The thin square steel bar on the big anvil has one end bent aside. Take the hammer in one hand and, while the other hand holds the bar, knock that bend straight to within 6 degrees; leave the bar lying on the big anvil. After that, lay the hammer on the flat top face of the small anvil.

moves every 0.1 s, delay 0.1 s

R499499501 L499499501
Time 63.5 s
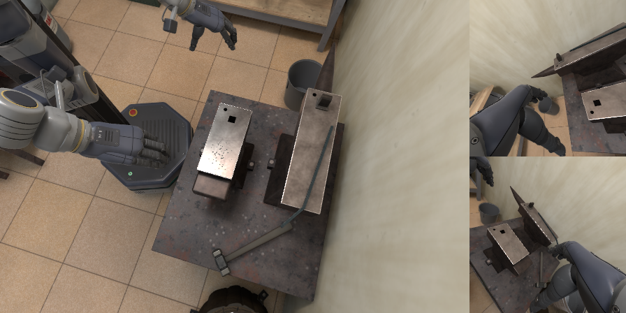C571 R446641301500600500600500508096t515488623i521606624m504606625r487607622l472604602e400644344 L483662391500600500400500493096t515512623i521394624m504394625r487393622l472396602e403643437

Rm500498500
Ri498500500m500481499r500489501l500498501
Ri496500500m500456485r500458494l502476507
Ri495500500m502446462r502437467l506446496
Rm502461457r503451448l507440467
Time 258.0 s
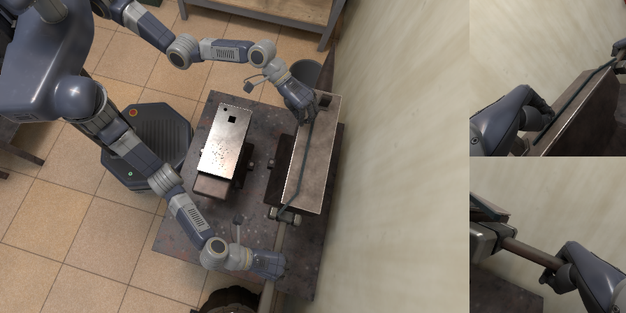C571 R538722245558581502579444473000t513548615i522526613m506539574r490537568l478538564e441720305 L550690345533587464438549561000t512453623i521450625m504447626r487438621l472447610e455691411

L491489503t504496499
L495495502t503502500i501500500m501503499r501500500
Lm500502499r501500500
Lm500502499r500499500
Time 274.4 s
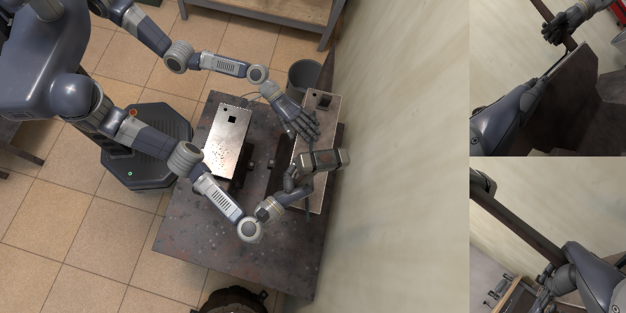C571 R545678309516492598598491483000t510541619i521529615m507541567r491537565l481538564e462704317 L550720348539583460449556566030t556396574i526357597m504346601r482355597l460378586e450705416

R505535500
Li501500500r500504504l501512511
R505531501
Lm503515514r500504504
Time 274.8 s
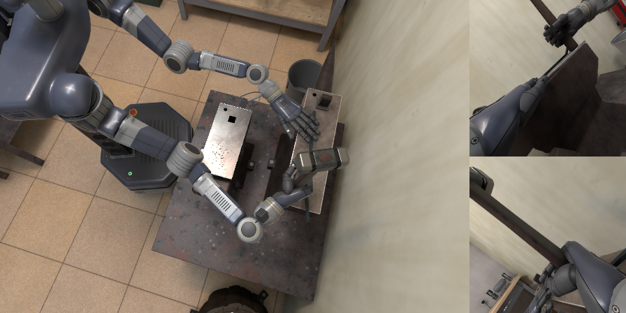C571 R545680308516493598598490483000t510541619i521529615m507541567r491537566l481538564e461704317 L550720348539583460449556566030t556396574i526357597m504346602r483355598l460377585e450705416

Ll501512511
R505528501t506496502i499505504m500501498 Lr500503504
R505523501t507507498i501496498m500501499
R505517501509498504500t508517492i503487490 Lr500503504
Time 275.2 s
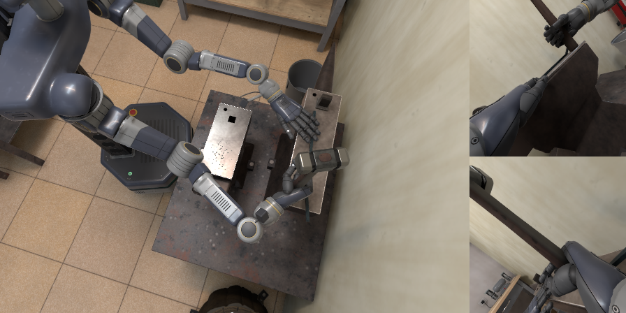C571 R545680308516493598598491483000t510542619i521529615m507541568r491537566l481538564e461704317 L550720348539583460449556565030t556396574i527357597m504347602r482355597l460378586e450705416

R504505501508499503500i503486488m500501498 Lr500503503
R503491501506499502500 Lr500504504
R501478502504500500500i503488490
R499465502501500498500i502491493l500501495 Ll500511510
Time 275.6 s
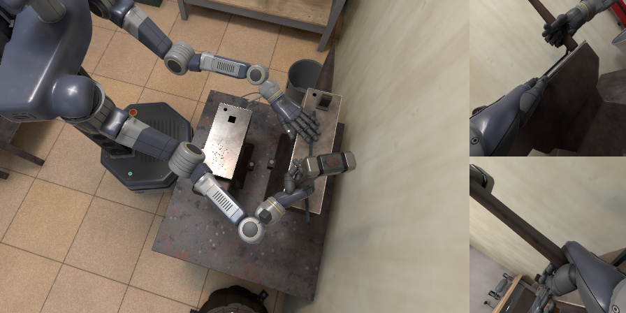C571 R546678308515490598599495484000t511546617i521526613m507541568r491537565l480538564e462704318 L551721348540582459450557565030t556396574i527357597m505347602r483355598l461378586e449706416

R497462502496500498500 Lm501514513
R498464501494501498500t505510496i502490491m500501498 Li499499500
R499469496491503499500
R498472489488504500500
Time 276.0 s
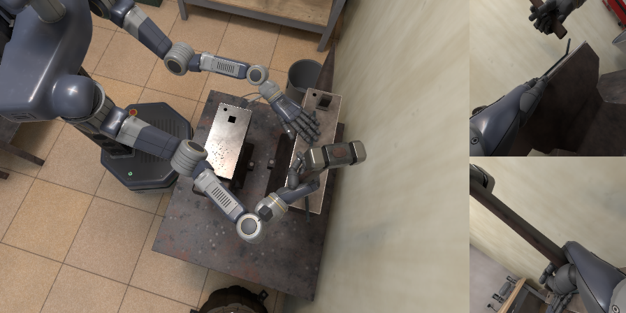C571 R546663308516491598598491483000t512547616i522525612m507541567r491537565l480538564e464699318 L551721348540582459450557565030t556396574i527356597m505347602r483355597l461378585e449706416

R497482481486506502500i502494495l500501495 Li499501501r499503504
R498492477484507502500 Li499502502m501515514l500511511
R498498475484507502500 Li499501501
R498499476485508503500 Li499500499r499503503
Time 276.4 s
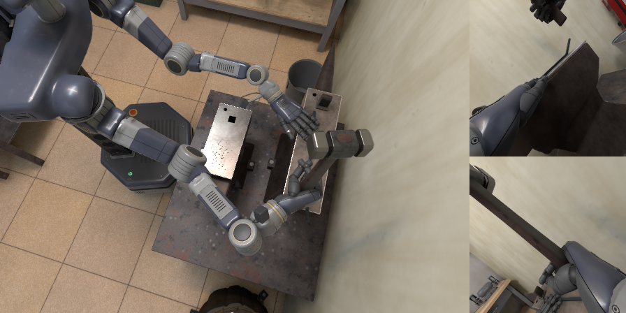C571 R545658299525510596596489476000t513547616i522525612m507541567r491537565l480538564e464693311 L551721348540582459450557565029t556396574i527357597m505347602r482354597l460377585e449706416

R498499476485508503500 Li499499498l500511511
R498498476486508502500 Lm501514514r499503504
R498498476486508502500 Lr500504504l500511511
R499498476487508502500 Li499500501r500504504l500511511
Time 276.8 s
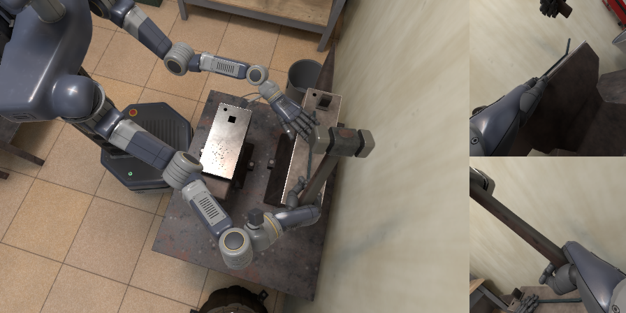C571 R544659288536530588593486467000t513547616i522525612m507541567r491537565l480538564e462689304 L551721348540582459450557565030t556396574i526356596m505346601r482354596l460376584e449707416

R499498477487508503500 Lr500505505
R498499477488508503500 Lm501515514
R498498477488507502500 Li500501500
R498498476489507502500 Li500501501
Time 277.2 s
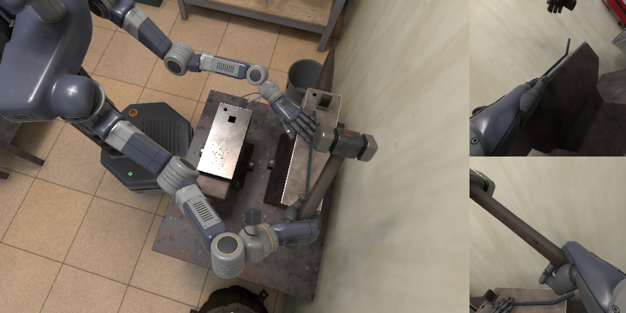C571 R544660277544549575590482459000t512547616i522526612m507541568r491537565l480538564e460685299 L551721348540582459450557565030t556396574i526356597m505346602r482356598l460376584e449707416

R498498477490508502500 Li500500499
R498499477491508501500 Ll499511511
R499499479491507501500
R499498481492506501500 Li500501501
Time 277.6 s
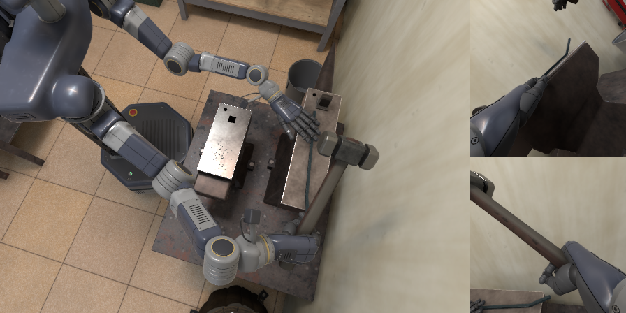C571 R543661265550563559585476454000t512547616i522526612m507541568r491537565l480538564e457682296 L551721348540582459450557565030t556396574i527356596m504346602r482356598l460376584e449707416

R499497487496505501500 Li500500501m501515514l500511511
R499497492499503500500
R500497496503501499500 Lr500503503
R500498499506501498500 Ll500512511
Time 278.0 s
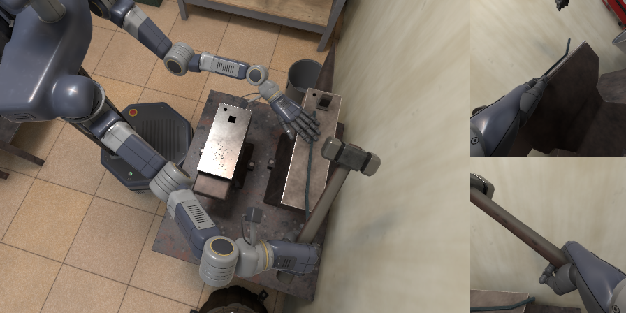C571 R543661260552570548583472452000t512547616i522526613m507541568r491537565l479538564e456681294 L551721348540582459450557565030t556396574i527356597m504347602r482356598l460376584e449707416

Li500500499r500503504
R500497501506500498500 Li500499499l500512511
Li501500500r501503504
Li500501500
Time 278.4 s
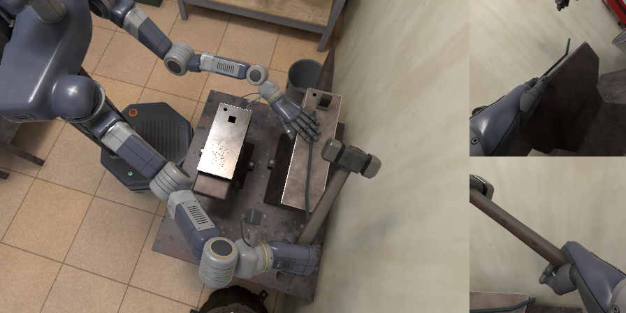C571 R543661260553569550582472451000t512547616i522526613m507541568r491537565l479538564e456681294 L551721348540582459450557565030t556396574i527356596m504347602r482355597l460378585e449707416

R499498501505500499500 Li500499499r501503504
Li499500500
R499496500504500499500 Lr500504505
R499493498502499499500 Lr500506507
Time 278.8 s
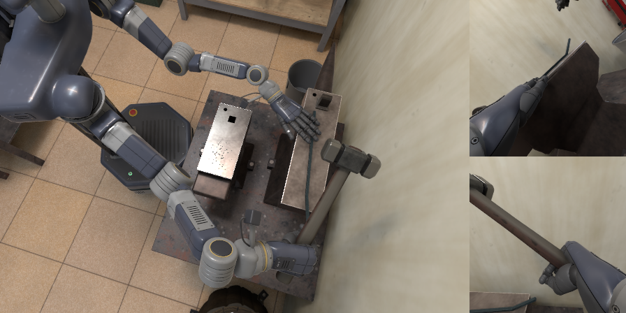C571 R543661260553568550582473450000t512547616i522526613m507541568r491537565l479538564e456682294 L551721348540582459450557565030t556396574i527356596m504347602r482353595l460378585e449706416

R497490496499499500500 Lr501507507
R494488493496498501500
R492485491493498502500t504510496i502493495m500500497l500501495 Lr500505505l501511510
R492482490491498503500 Lm501514514
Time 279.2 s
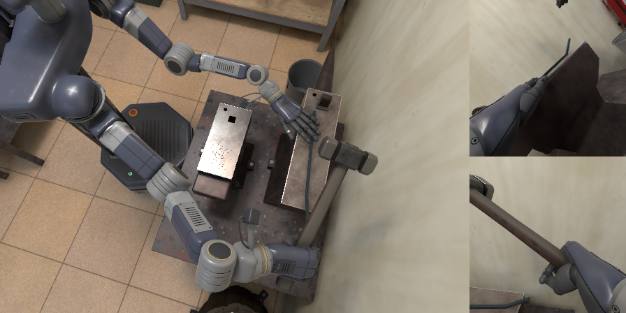C571 R541658257550574544584470455000t512547616i522526613m507541568r491537565l479538564e455678292 L551721348540582459450557565030t556396574i527356596m504347602r482356598l460378585e449706416

R492482491491498503500
R492483491493498502500t504510497i502491493
R494486493496498501500 Li499501501r501503504
R496489496500499500500
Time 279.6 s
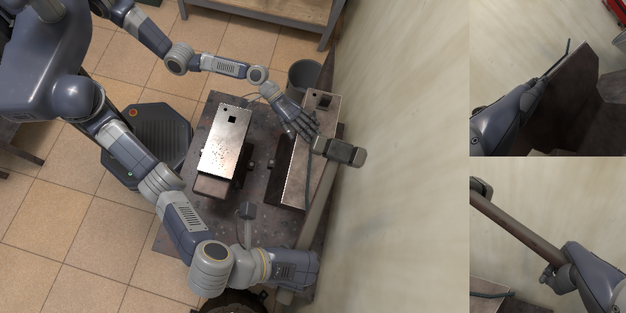C571 R537652252544585529587466465000t512547616i521527614m506541569r490537565l479537564e454668289 L551721348540582459450557565030t556396574i527356596m505346601r482355598l460378585e449706416

R498493498
Lr500504504l501510510
hold
Lr500504504l501511511
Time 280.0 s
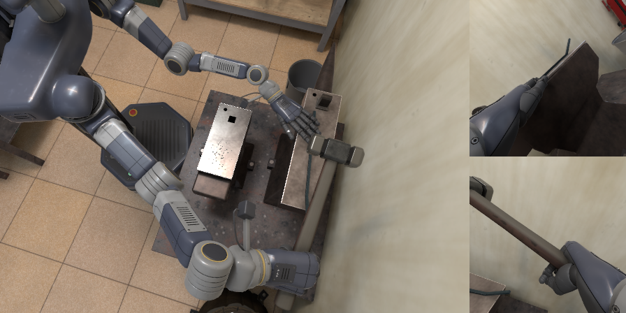C571 R537651251543586526588466467000t512547616i521527614m506541569r490537565l479537564e453665289 L551721348540582459450557565030t556396574i527357597m505346601r482355597l460377585e449706416

Lm500515514l501511511
hold
hold
Lm501515514r500503504
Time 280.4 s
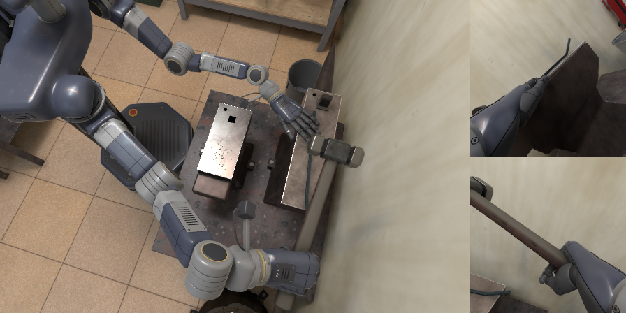C571 R537651251544586526588466467000t512547616i521527613m506541569r490537565l479537564e453665289 L551721348540582459450557565030t556396574i527357597m504346602r482355597l460377585e449706416

R499497501
R499498500
R499499500 Li500500501
R499499501507500499500
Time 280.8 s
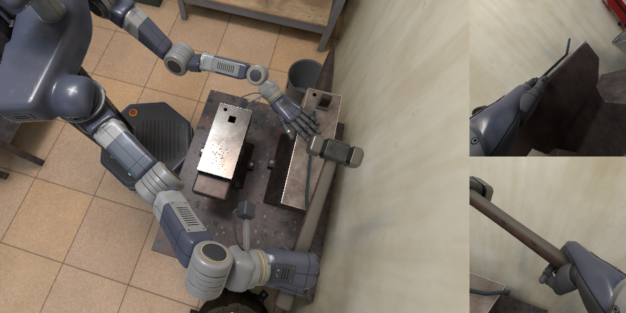C571 R537651250544586526588466467000t512547616i521527613m506541569r490537565l479537564e453666289 L551721348540582459450557565030t556396574i527357597m504347602r482354597l460377585e449706416

hold
hold
R501496501507500498500 Li499503503
R503496499507500493500
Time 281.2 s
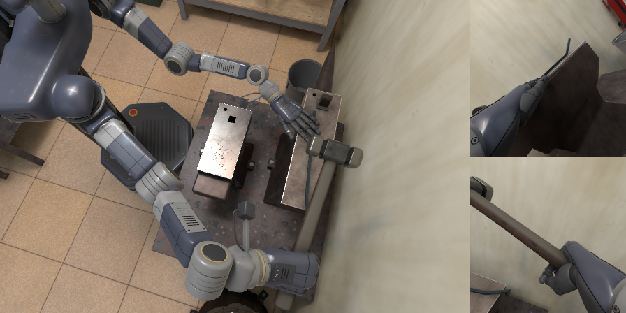C571 R537651251543586526588466467000t512547616i521527613m506541569r490537565l479537564e453666289 L551721348540582459450557565030t556396574i527357597m504347602r482354597l460377585e449706416

R505496497507501489500 Li499502502
R504497498507501492500 Li500499499l500512511
R501506493503501498500 Li500499498r500505505
R496551460488503508500 Li499500499
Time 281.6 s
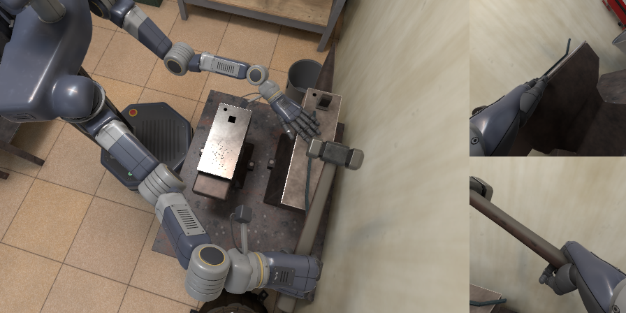C571 R539651249552582526584458466000t512547616i521527613m506541569r490537566l479537564e453670289 L551721348540582459450557565030t556396574i527357597m504347602r482355597l460378585e449706416

R489604423471506518500 Li499499498
R480639414460509525500 Li500500499
R479626435462508522500 Li500501501r501504504l501511510
R494529486493502505500 Li500499500
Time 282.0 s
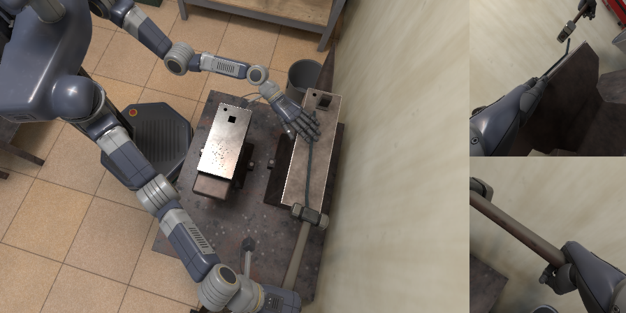C571 R532698217527593476592468477000t512548616i522526613m506541568r491537566l480538566e448683286 L551721347540582459450557565029t556396575i527357596m504347602r482356598l460378586e449706416

R505449522519496493500t505509497i502491493r499502494l500502490
R511433531522495490500r499501495l500502492 Li499500501r500503503l501511511
R511442532519496490500i503488491l501501495 L495531501l501510510
R507444534520497490500i503487489m501500497l500501495 Li499502502m501514514l501511511
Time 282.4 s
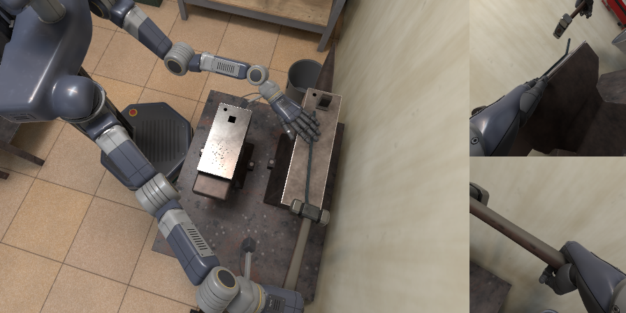C571 R535683224535593492590464474000t512547616i521528614m506540570r490537566l479538564e448680286 L551721347540582459450557565030t556396575i527356597m504347602r482356598l460377585e449706416

R504447536523497490500 L495531501i499503503l501511511
R504444539525497489500 Li499502502r500503504
R504446540525497489500 Li499499499
R502458533521497491500t506510496i502489491l502502495 Li499500499
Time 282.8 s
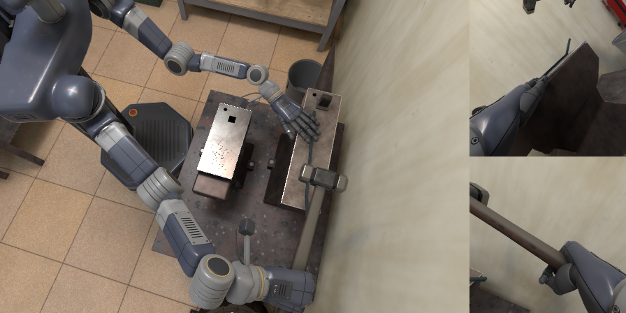C571 R538661241547587514586459470000t511547616i522526613m506540570r490537566l478537564e452673287 L551721348540582459450557565030t556396575i527357597m505346602r482356598l460377585e449706416

R501472523517498494500e501492501 Li499499498r500503504
R500486511e498495499 Li499500499m500515514
Li499500500
R500497500508500499500 Li499501501
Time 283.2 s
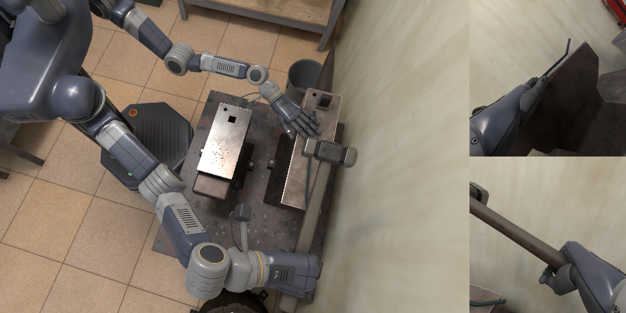C571 R539651250552582525584457467000t512547616i521526613m507540570r490537566l478538564e453670289 L551721348540582459450557565030t556396575i527357596m504347602r482354597l460377585e449707416

Lr500503504
R499496501 Li499501501
Li499501501r500503504
R500497501 Li499501502r500505506
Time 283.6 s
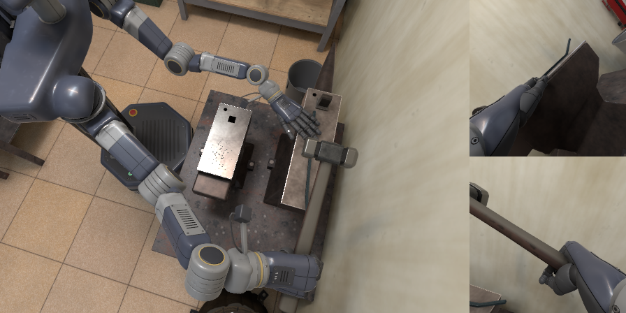C571 R539651249552581526584457466000t512547616i521526613m507540570r490537566l478538564e453670289 L551721348540582459450557565029t556396575i527357597m504347602r482353595l460377585e449707416

R503496500509501499500
R505504493507502500500 Li499501501r500506506
R501549459491504508500 Li499500500m501514513
R493603423471506517500 Lr500504504
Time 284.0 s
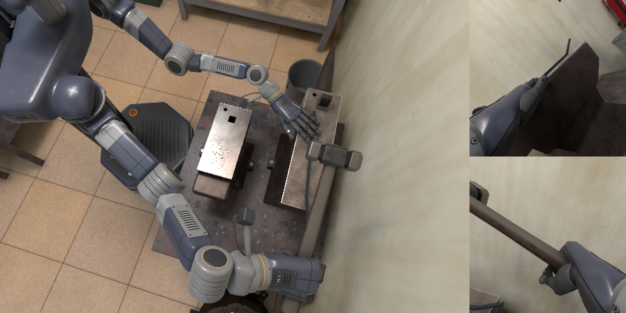C571 R540653246552582523584457466000t512547616i521526613m507540570r490537566l478538564e453669289 L551721348540582459450557565029t556396575i527357597m504347602r482355597l460377585e449707416

R483637416460508522500 Lm501514513r500505504
R480628436461507521500 Li499500500
R493534485491502505500 Lm501513513r501505505l501511510
R506444524521497492500t505508498m500501498
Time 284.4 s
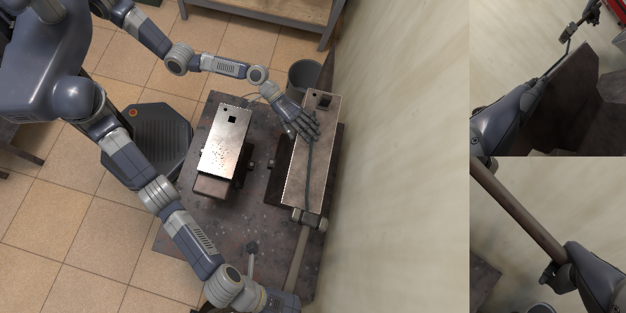C571 R534703215527592473591466477000t513548616i522525612m507539568r491536569l481537570e447688287 L551721348540582459450557565030t556396575i527357597m504347602r482357599l460377585e449707416

R512418539528495488500
R512422544527495487500t505511496i502490492m500500497r500501496l501501495
R507426548527496487500m500500496 Ll501511511
R503434548528496488500
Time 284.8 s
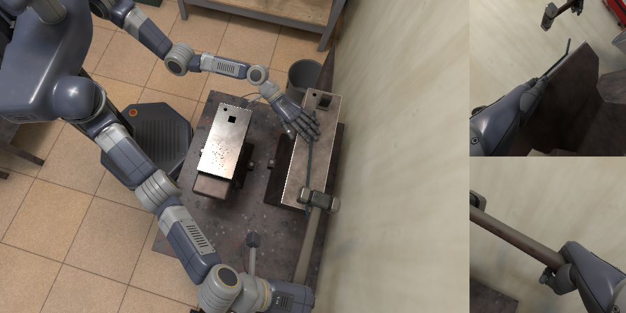C571 R539672231543590504587460470000t512547616i521527613m506539571r490536567l477538565e450674286 L551721348540582459450557565030t556396575i527356597m504346601r482357598l460378585e449707416

R502444543526497490500 Li498500501m501514514l501511511
R500455533522498492500t506510497i503488491m501500496 Lr501504505
R500475519516498495500 Li498500500
R500490507 Lr501504505
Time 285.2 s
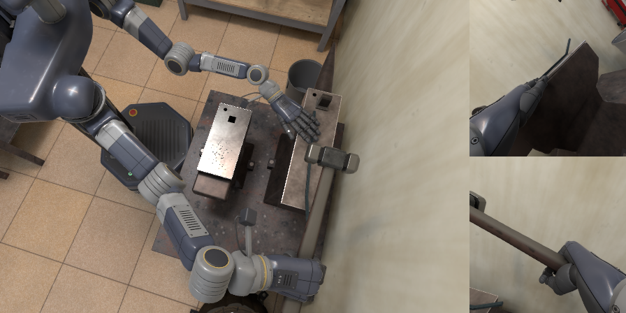C571 R540651249553581527583458464000t512547616i521528615m506538572r490536567l477538565e453669289 L551721348540582459450557565030t556396575i527356597m504346601r482356598l460377585e449707416

Rt506510497i504486488 Lr500503504
Lm501514513r500502503l502511510
hold
Ri502489491 Li498499498r501502503
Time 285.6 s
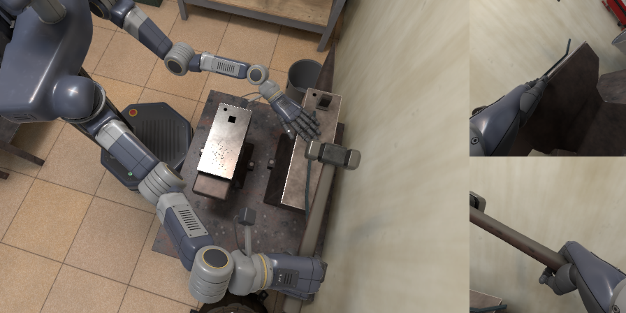C571 R541650249553580529583458464000t512547616i522526613m506538572r490536567l477538565e454668290 L551721348540582459450557565029t556396575i527357598m504347602r482354597l460378586e449707416

Lr501502503
R500496499509502496500 Ll501509509
R500496498512504492500 Li498499497r500505505
R500496498512503493500 Li498499497l501510510
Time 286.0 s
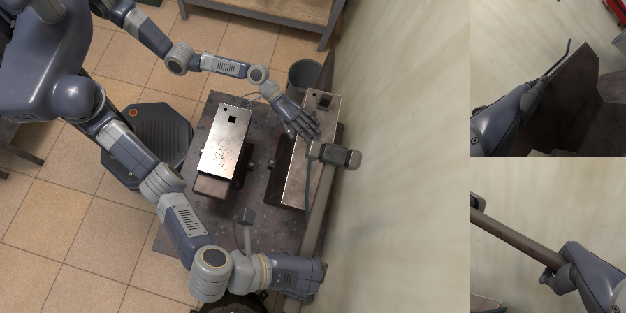C571 R541650249556577529581455462000t512546616i521526613m506538572r490536567l477538565e454669290 L551721348540582459450557565029t556396575i527357598m504347602r482353595l460378586e449706416

R500503496507501498500 Li498499497r501506507l501509509
R497547465490502507500 Li498499496m502512512
R493601429471505517500 Li499498495m502512511
R485640417459507523500 L495533500i499497494
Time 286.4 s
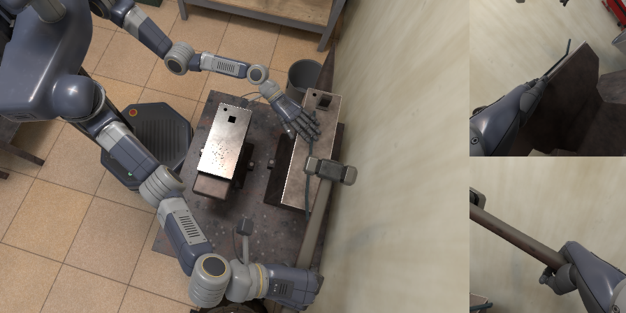C571 R540663237554582516581453465000t512546616i521526613m506538571r490536567l477538565e453674289 L551720348540582459450557565029t556396575i527357597m504347603r482353595l460378586e450706416

R481634436459507522500e480568504 Li499496494m501512511r500506507l501508508
R492541482489502507500e491528502 Li499499498r500507507l501508508e502495500
R506448519520497493500e503469495 Li501500501m501511511r500507506e502488500
R511424530525496490500i502491492m500501499e507457497 Li501501503
